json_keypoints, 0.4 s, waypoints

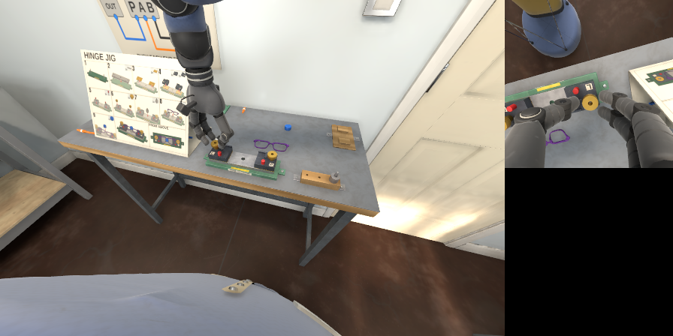R 472 298 86, 1 -1 -100, 21 98 0, 32, tips 0 -28 177, 15 26 179, -15 27 179. Base. Camera 128 29 425, 61 25 -75, 38 -93 0
{"arm": {"points": [470.8, 298.5, 206.2, 466.7, 272.5, 86.3, 477.6, 323.1, 86.1], "thumb": [0.0, -27.8, 176.8], "index": [15.2, 26.3, 178.5], "middle": [-15.2, 26.7, 178.5]}, "base": [0.0, 0.0, 0.000]}

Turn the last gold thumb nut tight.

{"arm": {"points": [473.8, 297.5, 206.1, 488.5, 275.8, 86.2, 460.2, 318.9, 86.0], "thumb": [0.0, -27.4, 176.7], "index": [15.2, 26.1, 178.6], "middle": [-15.2, 26.8, 178.5]}}
